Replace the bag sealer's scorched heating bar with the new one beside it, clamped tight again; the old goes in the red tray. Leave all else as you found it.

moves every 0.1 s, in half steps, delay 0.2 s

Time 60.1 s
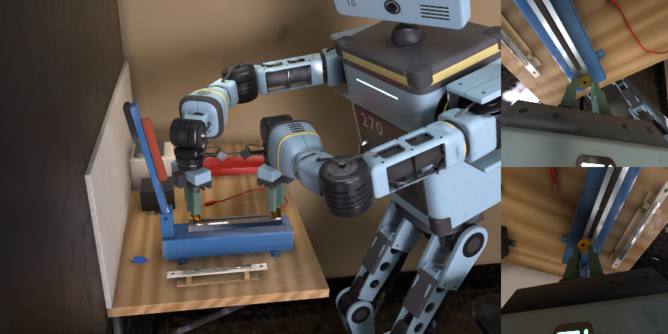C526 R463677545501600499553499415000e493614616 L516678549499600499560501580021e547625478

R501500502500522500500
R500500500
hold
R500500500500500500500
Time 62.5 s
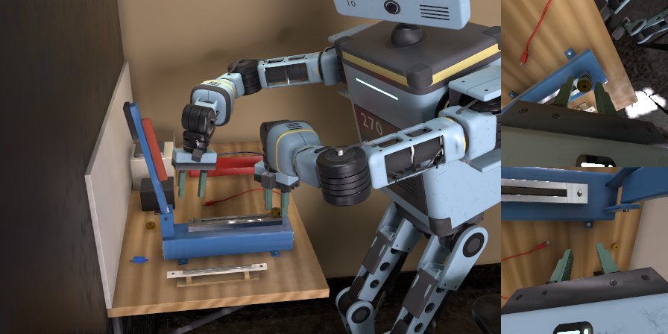C526 R457678568485597483404481479044e497618647 L516682549500600499574500433039e545620479

R472514521481568497500
R469516518481568497500 L500500500500492500500
R463520514481570497500 L500500500500452500500
R457524510480570500500 L500500500500412500500
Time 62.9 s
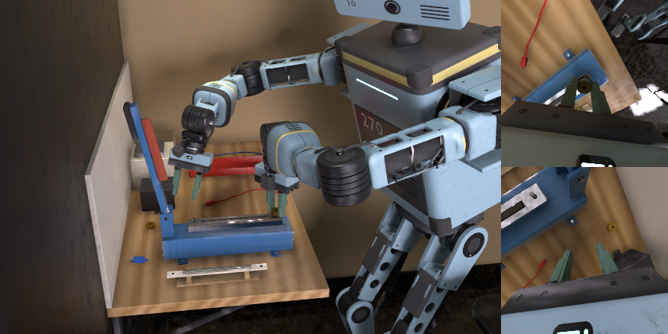C526 R451681572477595480407484533044e500622652 L516683549500600499574500433025e545620479

R447530504480568500500 L500500500500394500500
R439534496480568500500e496520471 L499500498500386500500
R440534494481564502500 L499500498500384500500
R447530493484554503500 L500500500500386500500
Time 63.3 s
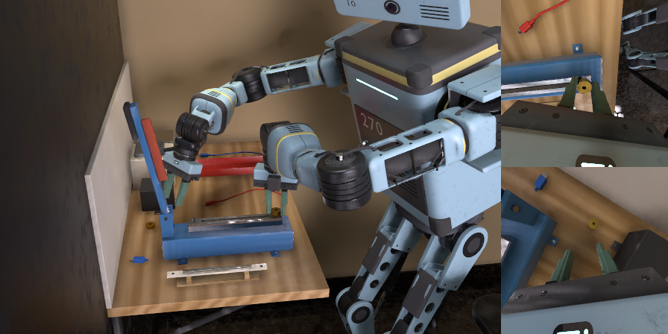C526 R440688574467593481436493576044e500627649 L516683550500600499600500499026e546623479

R461522495488540503500 L500500500500386500500
R475512498492524501500 L500500500500392500500
R489506500496512502500 L502498499500426500500
L501494502500462500500
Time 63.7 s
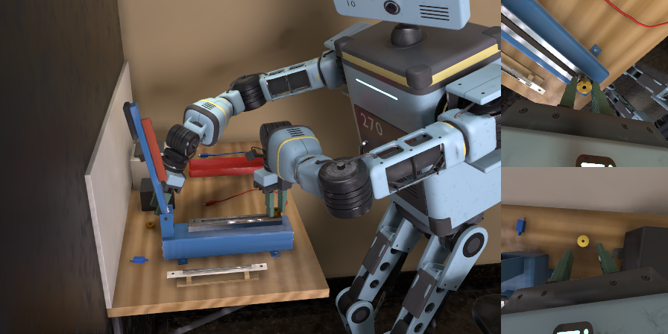C526 R431692573461590483462501593044e499630643 L516683549500600499569501572026e547627479

R502500499 L501494502500486500500
L501494502500496500500
hold
hold
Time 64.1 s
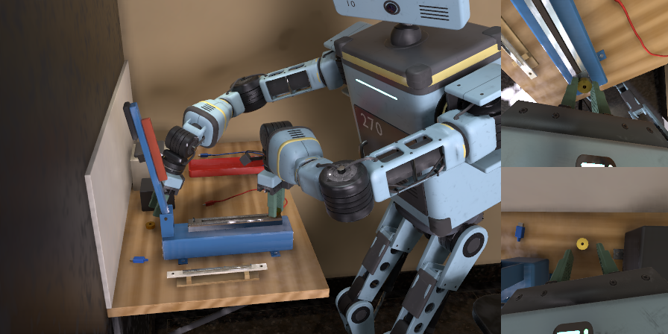C526 R431693573460590484464501593044e499631642 L516683549500600499555501583024e547628479

R498514496 L500500500500546500510
R494528492500498500497 L500500500500592500509
R491538489 L500500500500610500500
R487540490 L500500500500612500500
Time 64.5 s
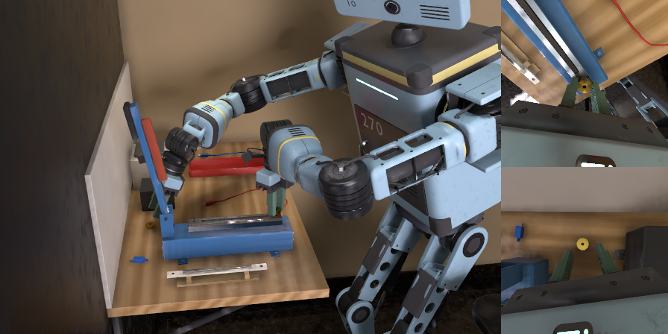C526 R430695572460590484464501593043e499631642 L516682550499600499573501568032e547627479

R490534491 L500502500500612500500
R491522495 L500500500500612500500
R495510498 L502500499500612500500
R497504499500500500460 L500500500500604500500
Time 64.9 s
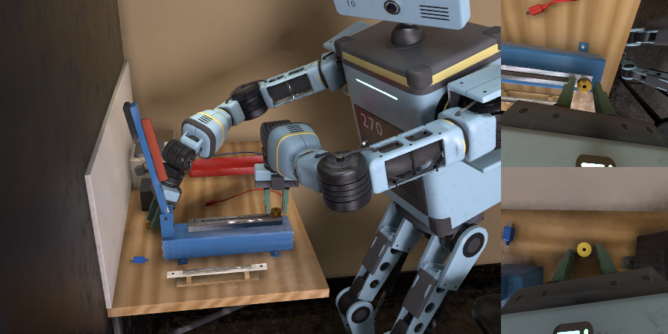C526 R428703570460590484464501593041e500635636 L516682550500600499598500482033e546621479

R499502498 L500504500500572500500
R500498500 L500506500500530500467
R500488500 L499504498500468500500
R501476502 L500502500500416500500
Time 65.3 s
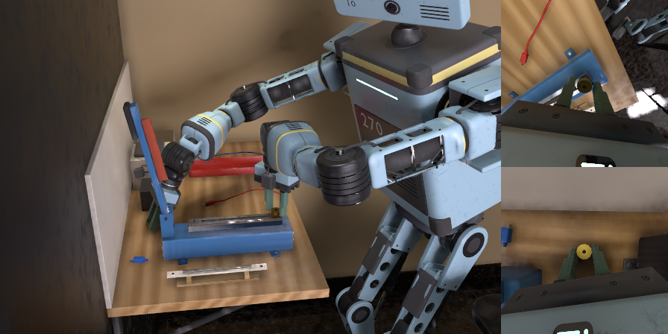C526 R427703570460590484463501593026e500635635 L516683550500600499575500434025e545619479

R512468503 L500502500500392500500
R526462508 L500502500500388500500
R541456513500492500500 L500500500500388500500
R554450513501482497500 L500500500502388499500
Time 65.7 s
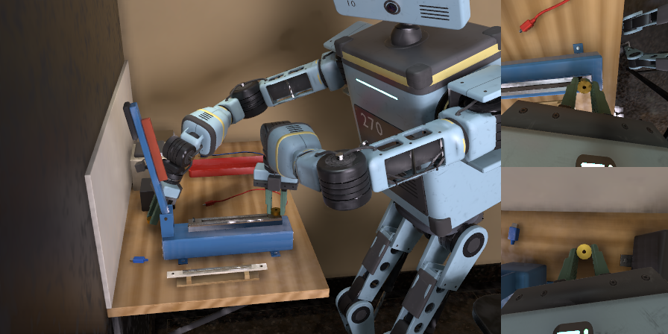C526 R430697571460590484464501593026e499633640 L516683549499600499600501500024e546623479

R564450507502464495500 L500500500502388499500
R567454499502446495500 L500500500500396500500
R567460492501434497500 L502498499499426498500
R566464486499428498500e508474538 L502494499500462500500
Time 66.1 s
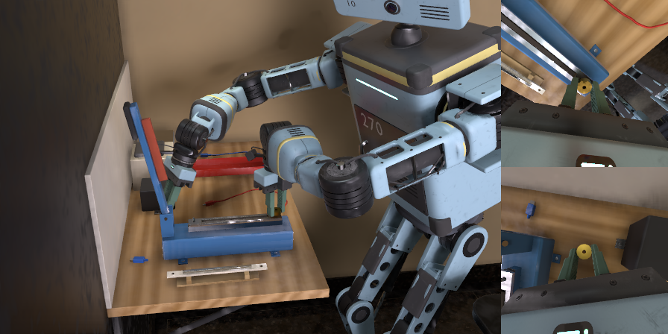C526 R443686572467591475441500581026e501628652 L516683549499600500569501572024e547627479

R565468474497426499500e502478519 L502496499500486500500
R560472458498426501500
R556480443500428500500
R551484432499432498500
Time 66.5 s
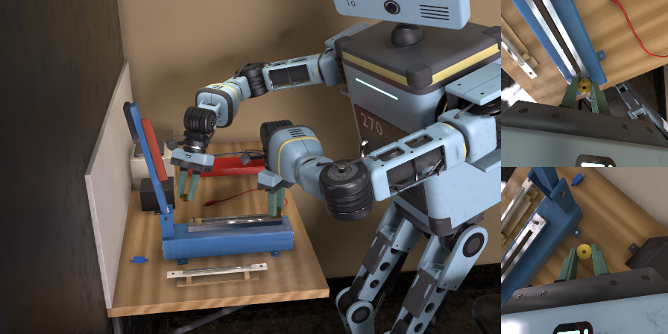C526 R457679567484591461408501539026e502624656 L516682549499600499555501584024e547628479

R543488435497440499500
R535494445496452500500
R522506466496470502500
R512516482498484501500
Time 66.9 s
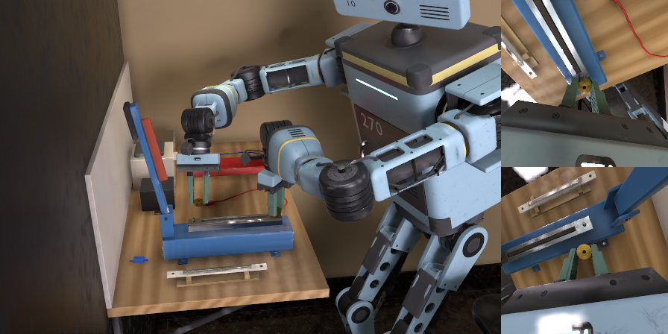C526 R466677553503590457400501495026e499625647 L516682549499600500555501583024e547628479

R505514496
hold
R500500500
hold
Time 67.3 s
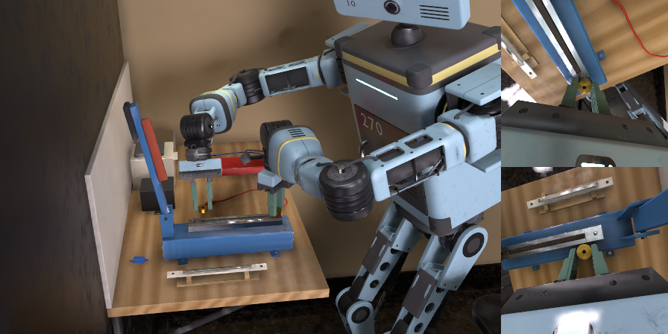C526 R468679551506590456401501488026e498626645 L516682549499600500555501583024e547628479

R500502500 L500498500
R500512500 L500490500
R500526500 L500482500500502500500
R500534500 L501482497500508500500
R500534500 L501486493500518500500
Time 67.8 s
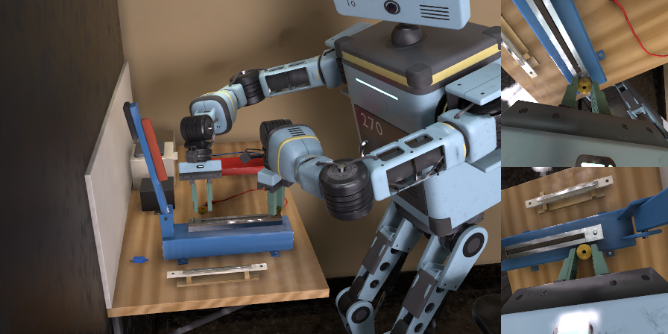C526 R468681551506590456401501488026e498627644 L516681549500600500555501583024e547627479

R500526500 L501490488500534500500
R500516500 L502496484500548500500
R500508500 L501500482500554500500
R500504500500500500514 L501502482500554500500
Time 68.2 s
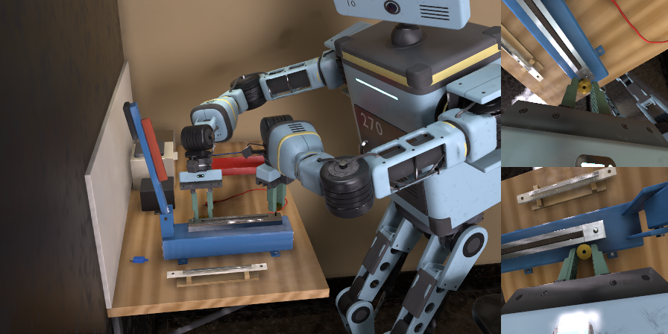C526 R468687551506590456401501488026e499630644 L516678548500600500570501571024e547625477

L500502485500556500500
R500498500 L501502487500554500500
R500488500 L501506488500548500500
R500474500 L501510488500538500500
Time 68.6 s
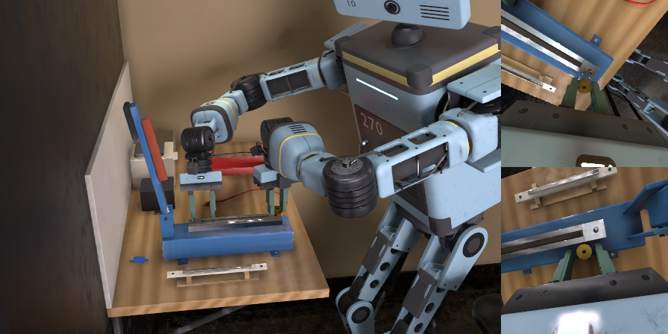C526 R468688551506590456401501488040e499630643 L516678544500600500595500532024e548622473

R500460500 L499512494500524500500
R500452500 L499512498500512500500
R498460501 L500508500
R501476502
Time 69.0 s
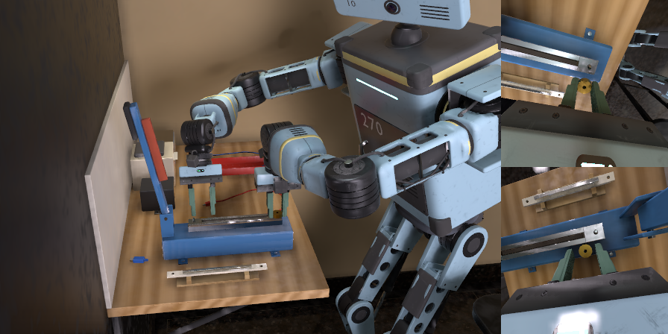C526 R468680551506590456401501489040e499627644 L516681542500600500599500512024e549622472

R500488500
hold
hold
hold
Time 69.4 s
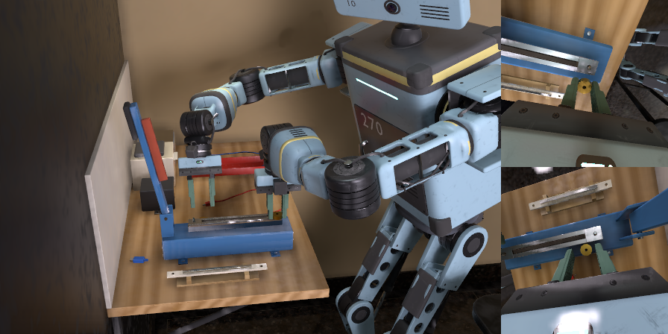C526 R468677551506590456401501488040e498625645 L516681542500600500599500512024e549623472

L500514500498502501500
L500528500
L501534502
L501532502
L500524500
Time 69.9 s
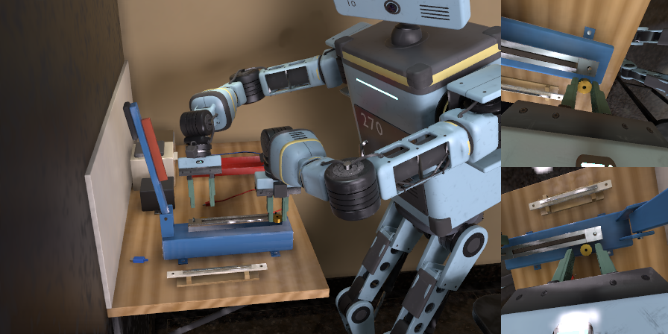C526 R468677551506590456401501488040e498626645 L516685542500600499599500511024e549625473

L500516500
L500508500
L500504500500500500516
hold
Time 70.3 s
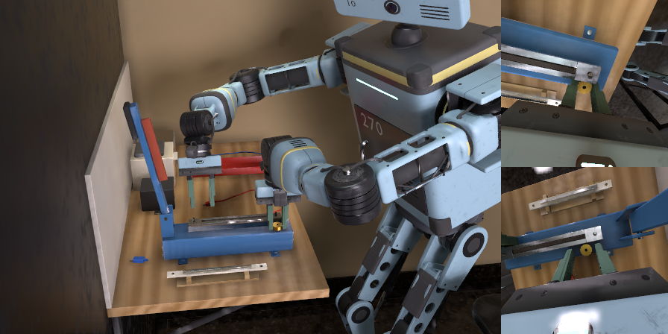C526 R468677551506590456401501488040e498626645 L516690542500600499599500511024e549627473

hold
hold
R501498502500502500500
R502492510504512498500
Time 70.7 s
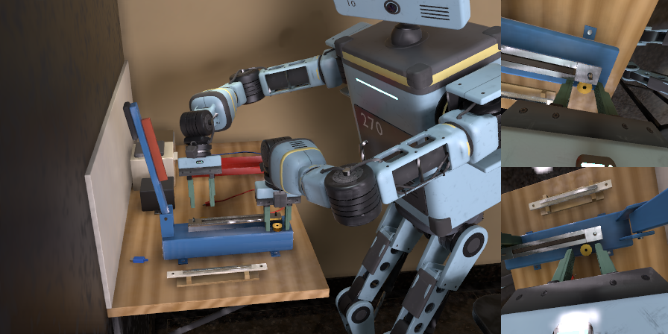C526 R468677551506590456401501488040e498626645 L516690542500600499599500511040e549627473

R503486523508528499500 L500498500
R505486541513548499500 L500482500
R507488556514564498500e509476544 L498464501501496502500
R508488562511574500500e511476545 L489446500500484504500
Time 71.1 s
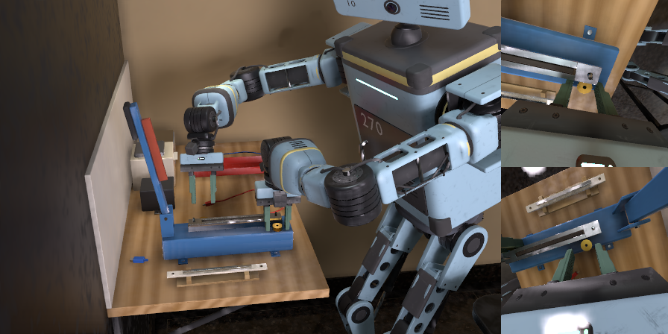C526 R468675556498592461400502509040e499623649 L516689542500600499599500511040e549626473

R508488562509576500500 L478442501500470509500
R508488562506576504500 L463456505503450516500
R508486562501578506500 L454480505503434523500
R508486562498578510500 L448492506507428525500
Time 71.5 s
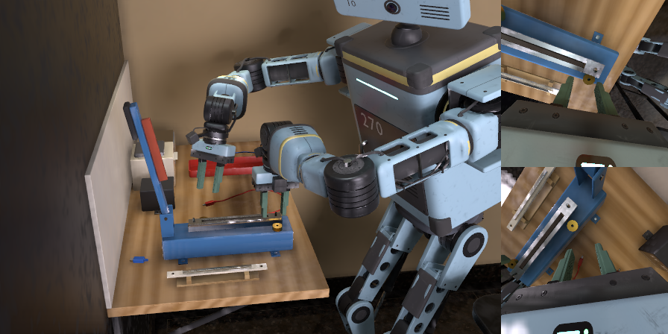C526 R470673568481594472416500555040e501620656 L513678542494600499596506527040e548622473

R507486560494576511500 L448496506509428526503
R508488558490570513500 L448498506511426526500
R507490551490562513500e516498526 L450496505516428526500
R506492539491546510500 L450496505519430529500
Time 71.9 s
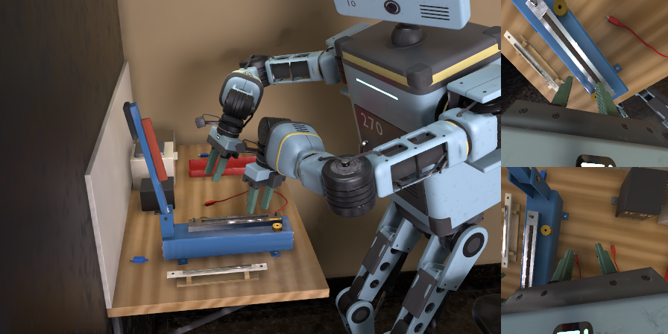C526 R472669583460591488465497594040e506620666 L501677544475597496560519578043e547624476

R503494523494528507500 L450496505523432527500
R502498510497514503500 L452498506525436526500
L456496504524444524500
L469496503517458519500
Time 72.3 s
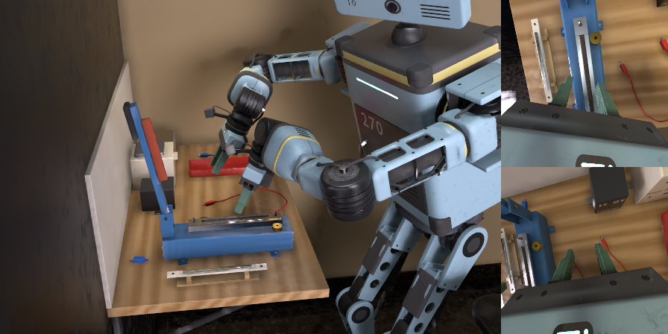C526 R473668589452588494489500599040e508620669 L490676545458590494511511599043e548629479

L481498502512474512500
L490498502
L497500499501498502500
hold
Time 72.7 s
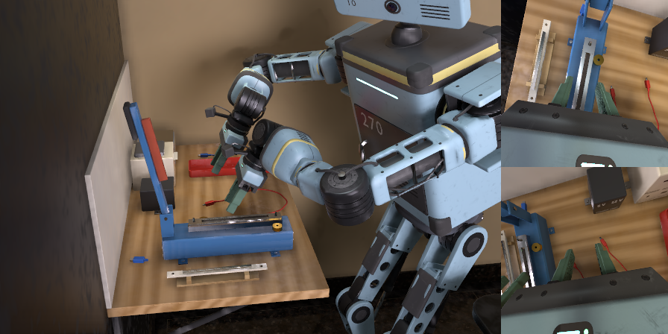C526 R473668589452588495489500599040e508620669 L485675546451587493488501599043e548632481

L500502500500500500500
L500504500
L500514500
L502526499
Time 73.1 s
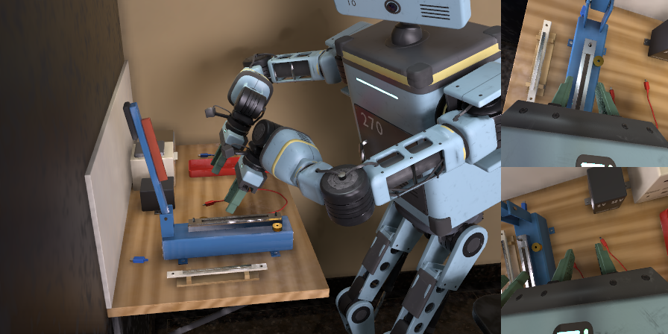C526 R473668589452588495489500599040e508620669 L485675546450586493488501599043e548632481

L502538499
L500544500500500500497
L500538500
L500524500
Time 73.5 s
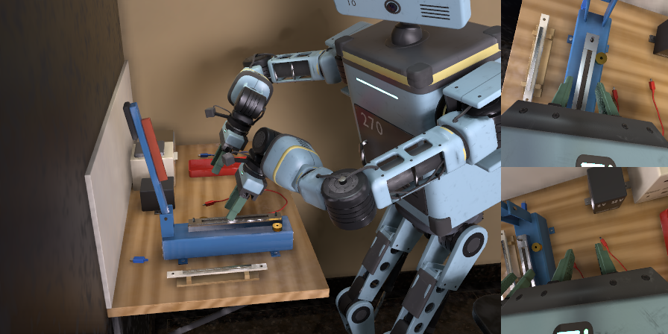C526 R473668589452588495489500599040e508620669 L485683545450587493488501599041e550636482

L500512500
L500506500
L500502500
hold
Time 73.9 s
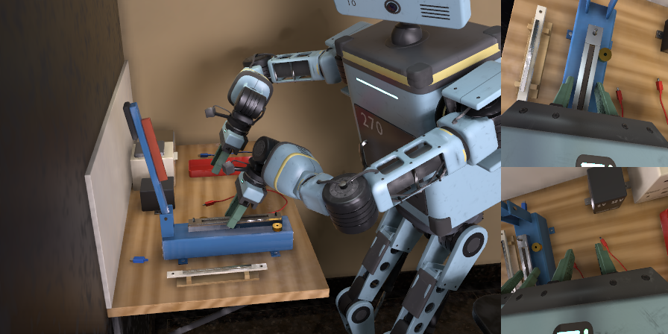C526 R473668589452588495489500599040e508620669 L485686545450586493488501599040e550637482

L500500500500500500460
hold
hold
hold
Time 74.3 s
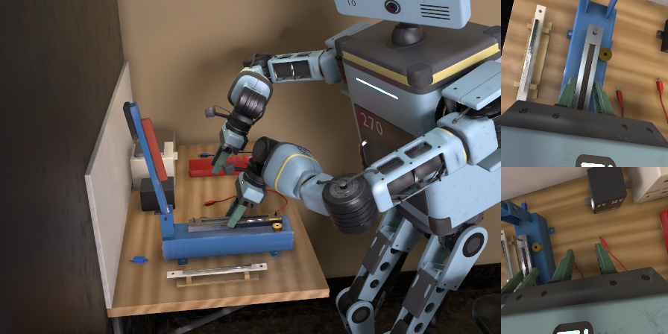C526 R473668589452588495489500599040e508620669 L485687546450586493488501599027e550637482

L500498500
L500488500
L500474500
L502462499
R501502497 L500454496
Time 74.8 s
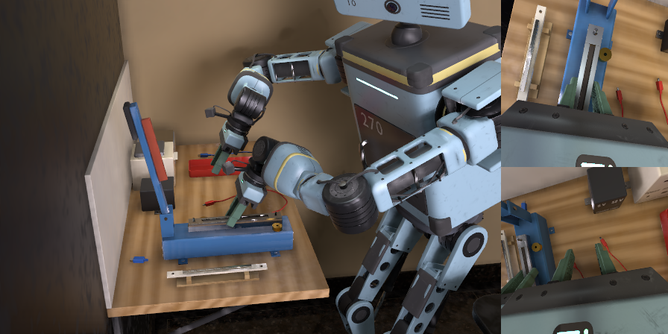C526 R473668589452588495489500599040e508620669 L485685546450586493488501599027e550636482

R505502487 L503450477
R511504471 L506454454
R521508445 L510470423
R530512424 L514486402
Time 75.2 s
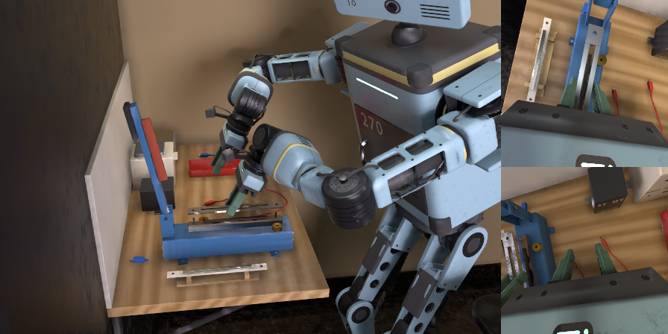C526 R474668587452588494489500599040e507621666 L486675542450586493488501599027e550632477

R533512411e465524411 L516496392
R534512409e469520404 L513496391
R537512410 L513496400
R536512412 L512496414
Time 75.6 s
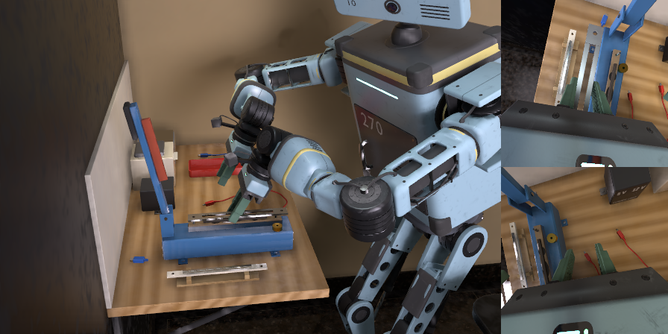C526 R480671570452588495489500599040e499626647 L488672521450587493488501599027e559630458

R532510423 L509498437
R526508434 L505498461
R517506455 L502498484
R510504474
